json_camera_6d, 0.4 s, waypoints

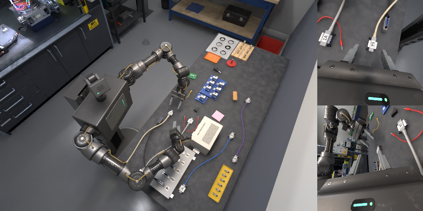R 128 141 1287, 7 -64 76, 57 66 50, 44. L 130 1 1463, -30 88 36, -87 -41 28, 64. Base. Camera 1332, -2 -52 -85
{"right": {"position": [0.128, 0.141, 1.287], "rotation": [0.822, -0.396, -0.410, 0.566, 0.656, 0.499], "gripper": 0.044}, "left": {"position": [0.130, 0.001, 1.463], "rotation": [-0.393, 0.232, -0.890, -0.870, -0.408, 0.278], "gripper": 0.064}, "base": [0.000, 0.000, 0.000]}

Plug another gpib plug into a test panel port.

{"right": {"position": [0.128, 0.141, 1.287], "rotation": [0.822, -0.396, -0.410, 0.566, 0.656, 0.499], "gripper": 0.043}, "left": {"position": [0.120, 0.015, 1.490], "rotation": [-0.429, 0.218, -0.876, -0.839, -0.456, 0.298], "gripper": 0.065}, "base": [0.000, 0.000, 0.000]}
